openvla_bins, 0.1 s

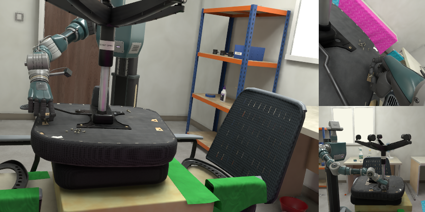R -388 55 1097, -8 99 13, 44 15 -88, 0, tips 11 38 106, 25 53 108, 6 44 73, -10 41 66, -21 40 60. Camera 1144, 11 -97 -21

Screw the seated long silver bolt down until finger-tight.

128 128 128 128 128 128 1 129 127 128 127 128 128 128 128 128 128 128 128 128 128 128
